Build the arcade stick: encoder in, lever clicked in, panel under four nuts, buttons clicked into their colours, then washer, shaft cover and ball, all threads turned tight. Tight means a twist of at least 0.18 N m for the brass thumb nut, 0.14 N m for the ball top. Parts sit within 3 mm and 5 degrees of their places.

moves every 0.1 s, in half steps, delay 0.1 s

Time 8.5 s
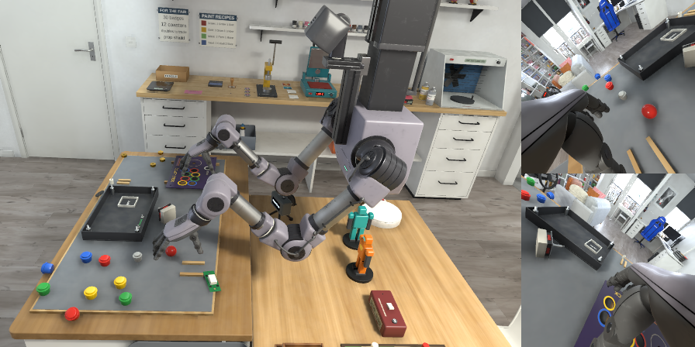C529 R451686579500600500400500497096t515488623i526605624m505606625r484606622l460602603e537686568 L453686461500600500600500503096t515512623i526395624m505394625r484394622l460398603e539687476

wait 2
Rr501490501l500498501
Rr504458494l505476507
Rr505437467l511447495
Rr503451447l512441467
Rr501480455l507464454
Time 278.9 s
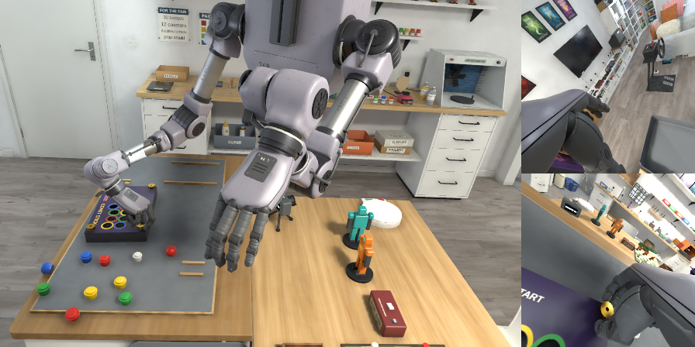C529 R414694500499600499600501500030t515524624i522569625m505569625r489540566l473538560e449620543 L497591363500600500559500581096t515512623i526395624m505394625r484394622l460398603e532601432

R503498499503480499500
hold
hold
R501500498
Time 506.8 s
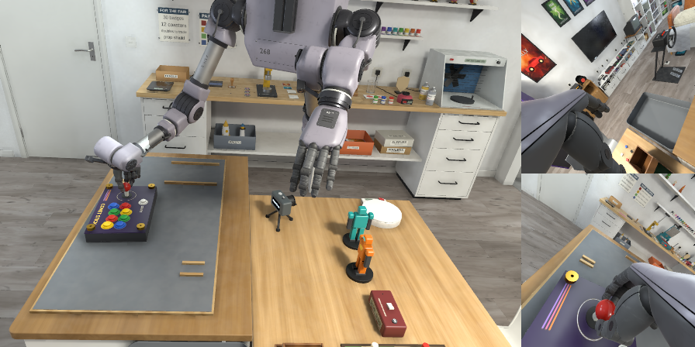C529 R389688547499600500520501598028t515525624i522569625m505569625r488541559l473539553e442618574 L529592413500600500541500591096t515512623i526395624m505394625r484394622l460398603e549601488

R500498500
hold
hold
Rt501504500i500497500
Rt500501500i500499500m500499500
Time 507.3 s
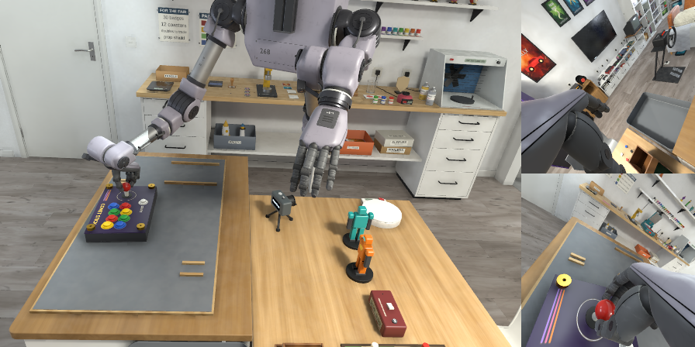C529 R389688548500600500533500594029t515525624i522569626m505569625r488541559l473539553e440617573 L529592413500600500541500591096t515512623i526395624m505394625r484394622l460398603e549601488

R500498500500498500500t500500499i500501500m500501500
R500498500500490500500t500499500
R500500500500454500500i500501500m500501500
R500502500500414500500t500499500i500501500m500501500
R503502499500392500500t500498500i500502500m500502500
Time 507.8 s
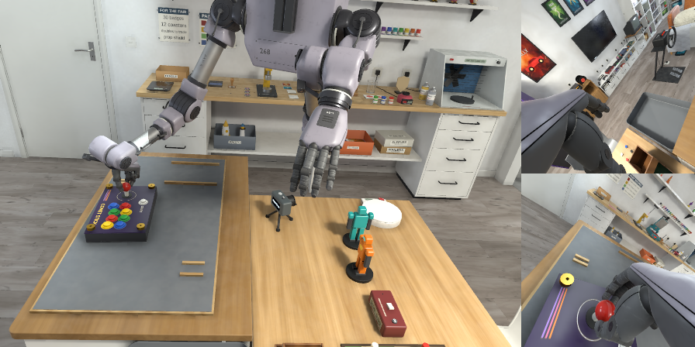C529 R388688547500600500509500600032t515523624i523570625m505570625r488541559l473539553e445620577 L529591413500600500541500591096t515512623i526395624m505394625r484394622l460398603e549601488

R502500501499392502500
R502500501499392502500t500498500m500502500r500499502l500499502
R502502501499388502500i500501500r500499505l500499504
R500500500499390502500r500499505l500499505
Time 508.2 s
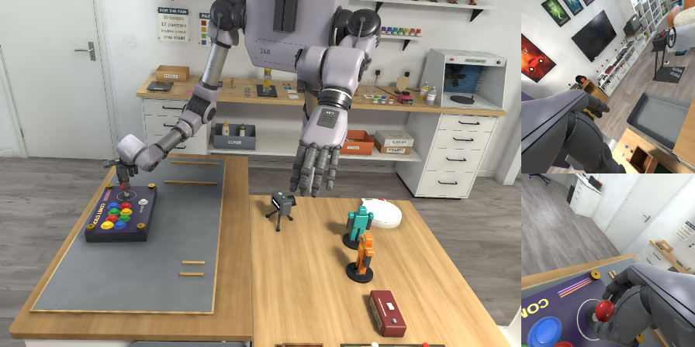C529 R389688547501600500442500581036t515522624i523572625m505572625r488541559l473539553e455623589 L529592413500600500541500591096t515512623i526395624m505394625r484394622l460398603e549601488

R499500502499388502500r500500504l500500504
R501500503500390500500
R502500501498392499500r500500502
R500498500498390499500l500500501
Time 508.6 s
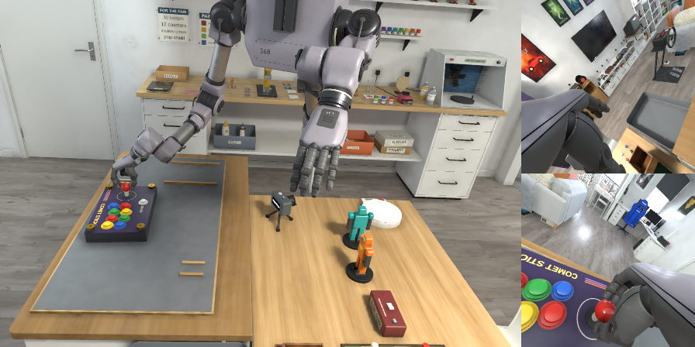C529 R389688548500600501401500514037t515521624i523573625m505573625r489540565l473538559e459622610 L529592413500600500541500591096t515512623i526395624m505394625r484394622l460398603e549601488

R499498502498390499500
R500500500496394499500
R500500500496402499500
R499498502496408499500
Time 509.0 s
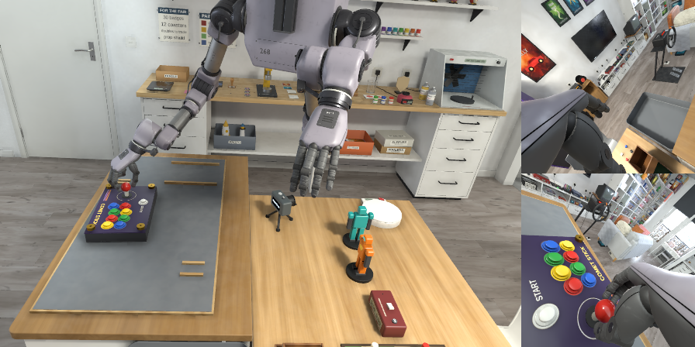C529 R389688548500600501422501438037t515521624i523573625m505573625r489540566l473538559e450612627 L529592413500600500541500591096t515512623i526395624m505394625r484394622l460398603e549601488

R497498501498418499500
R497498501498422499500
R498500499499422497500
R497498501501420498500
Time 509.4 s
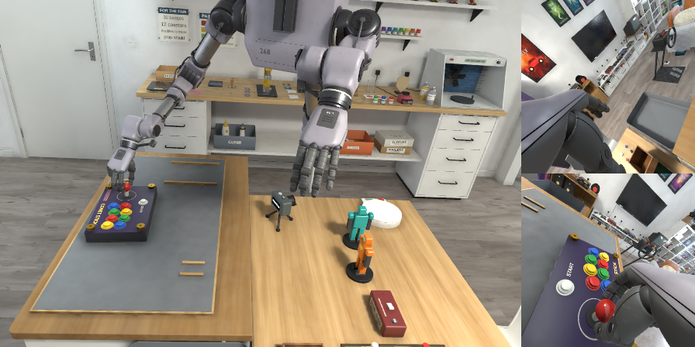C529 R389688548499600501474500403037t515521624i523573625m505573625r489540566l473538559e436603631 L529591413500600500541500591096t515512623i526395624m505394625r484394622l460398603e549601488

R499496497501416498500
R499498497499406497500
R499496497499394497500
R499496497499390497500
